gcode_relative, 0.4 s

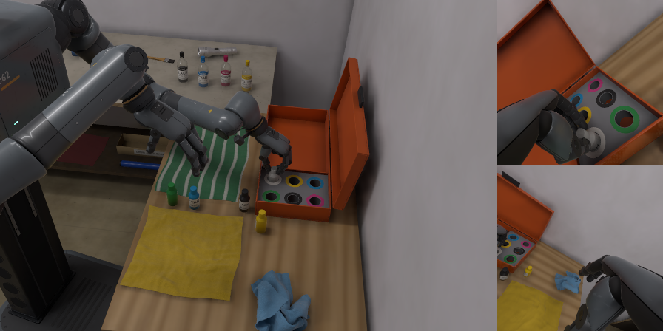R 503 -46 358, 0 0 -100, 100 0 0, 96, tips 17 -13 122, 29 106 124, 6 107 125, -18 107 121. L 646 284 79, -1 1 -100, -98 -21 1, 11, tips 16 -31 123, 25 -60 125, 6 -58 124, -14 -43 57. Base. Camera 861 -730 1027, -21 71 -67, 95 31 4

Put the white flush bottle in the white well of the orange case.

T2 G91 G1 X0.0 Y0.0 Z0.0 A0.0 B0.0 C0.0 S17.0
T2 M100 (thumb) 0.2 7.6 1.3
T2 M100 (index) 0.1 -6.8 1.3
T2 M100 (middle) 0.0 -5.4 1.2
